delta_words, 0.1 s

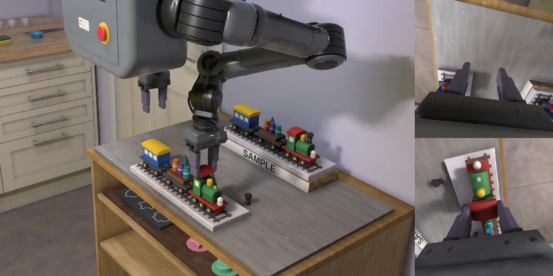R 16 725 1337, 0 100 0, -78 0 -62, 49. L -150 706 1719, 0 100 0, 78 0 63, 52. Base. Camera 871, 2 43 90, 100 -4 0

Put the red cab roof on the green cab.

R left 1 down 6 away 1 close 7 L right 0 B500500500
